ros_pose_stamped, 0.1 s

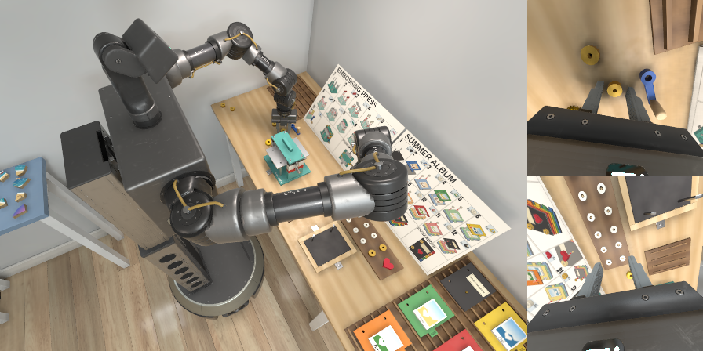R 571 -257 154, 0 0 -100, -99 12 0, 46. L 563 229 14, -1 -1 -100, 86 -52 0, 40. Base. Camera 97 -557 1027, 22 50 -84, 89 -45 -4
right_pose: {position: {x: 0.5707, y: -0.2572, z: 0.1541}, orientation: {x: 0.664, y: -0.748, z: -0.002, w: 0.001}}
right_gripper: {position: 0.0457}
left_pose: {position: {x: 0.5635, y: 0.2293, z: 0.0136}, orientation: {x: 0.871, y: 0.491, z: -0.005, w: 0.002}}
left_gripper: {position: 0.0404}
base: {forward: 0.0000, left: 0.0000, turn_left: 0.000}

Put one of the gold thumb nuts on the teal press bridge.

right_pose: {position: {x: 0.5705, y: -0.2571, z: 0.1541}, orientation: {x: 0.664, y: -0.748, z: -0.003, w: 0.001}}
left_pose: {position: {x: 0.5636, y: 0.2295, z: 0.0143}, orientation: {x: 0.871, y: 0.491, z: -0.001, w: 0.004}}
left_gripper: {position: 0.0004}
base: {forward: 0.0001, left: 0.0000, turn_left: 0.000}
